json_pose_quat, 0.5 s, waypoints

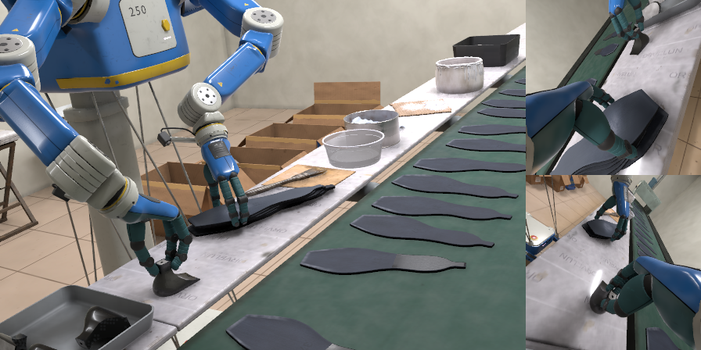R 522 -507 47, 0 0 -100, 27 96 0, 16, tips 15 30 124, 21 60 125, 4 61 125. L 468 -255 29, 1 -1 -100, -85 52 -1, 91, tips 15 7 124, 21 -100 125, 4 -98 125. Base. Camera 1197 -1182 479, -54 78 -31, 84 53 -13
{"right": {"position": [0.522, -0.507, 0.047], "rotation": [0.001, -0.136, -0.991, -0.002], "gripper": 0.016, "thumb": [0.015, 0.030, 0.124], "index": [0.021, 0.060, 0.125], "middle": [0.004, 0.061, 0.125]}, "left": {"position": [0.468, -0.255, 0.029], "rotation": [0.002, -0.488, 0.873, -0.005], "gripper": 0.091, "thumb": [0.015, 0.007, 0.124], "index": [0.021, -0.100, 0.125], "middle": [0.004, -0.098, 0.125]}, "base": [0.000, 0.000, 0.000]}

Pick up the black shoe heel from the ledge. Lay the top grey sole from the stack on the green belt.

{"right": {"position": [0.523, -0.507, 0.046], "gripper": 0.000, "thumb": [0.019, 0.061, 0.110], "index": [0.020, 0.040, 0.117], "middle": [0.005, 0.050, 0.121]}, "left": {"position": [0.468, -0.255, 0.028], "gripper": 0.071, "thumb": [0.016, -0.033, 0.124], "index": [0.020, -0.074, 0.127], "middle": [0.004, -0.085, 0.125]}}
